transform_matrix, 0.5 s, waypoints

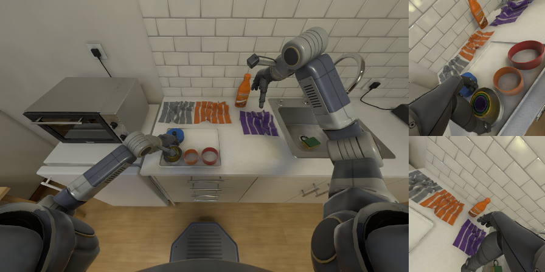R 577 -215 1210, 0 0 -100, 100 0 0, 96, tips 15 -12 123, 21 106 124, 4 106 125, -13 107 122, -28 104 102. L 468 161 964, 0 0 -100, -94 35 0, 84, tips 15 3 124, 24 -97 125, 7 -96 126, -10 -40 66, -21 -39 60. Base. Head 0 52. Camera 110 0 1540, 62 0 -78, 0 -100 0
right matrix: -0.001 1.000 -0.002 0.577 1.000 0.001 0.000 -0.215 0.000 -0.002 -1.000 1.210; gripper: 0.096; thumb: 0.015 -0.012 0.123; index: 0.021 0.106 0.124; middle: 0.004 0.106 0.125; ring: -0.013 0.107 0.122; little: -0.028 0.104 0.102
left matrix: -0.346 -0.938 -0.001 0.468 -0.938 0.346 0.001 0.161 0.000 0.001 -1.000 0.964; gripper: 0.084; thumb: 0.015 0.003 0.124; index: 0.024 -0.097 0.125; middle: 0.007 -0.096 0.126; ring: -0.010 -0.040 0.066; little: -0.021 -0.039 0.060
base: 0.000 0.000 0.000
head: -0.001 0.900

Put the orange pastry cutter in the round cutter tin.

right matrix: -0.001 1.000 -0.001 0.577 1.000 0.001 0.000 -0.215 0.000 -0.001 -1.000 1.210
left matrix: -0.346 -0.938 -0.001 0.461 -0.938 0.346 0.002 0.113 -0.002 0.002 -1.000 0.988; gripper: 0.087; thumb: 0.015 0.004 0.124; index: 0.024 -0.098 0.125; middle: 0.007 -0.097 0.126
